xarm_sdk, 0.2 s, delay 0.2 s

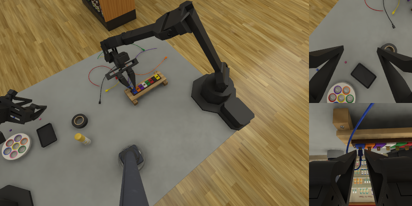R 257 -147 61, -81 -6 -58, 10 -100 -2, 15. L 337 207 128, 35 -44 -83, -80 -59 -2, 66. Camera -107 -33 647, 38 -24 -90, -53 -85 0
right.set_servo_cartesian([257.5, -146.8, 61.2, -177.6, 54.6, 7.4])
right.set_gripper_position(188)
left.set_servo_cartesian([336.6, 207.3, 128.3, -178.3, -34.1, -54.4])
left.set_gripper_position(850)

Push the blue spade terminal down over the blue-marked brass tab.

right.set_servo_cartesian([252.9, -147.7, 71.5, -178.4, 43.6, 6.1])
right.set_gripper_position(187)
left.set_servo_cartesian([336.6, 207.4, 128.3, -178.3, -34.1, -54.4])
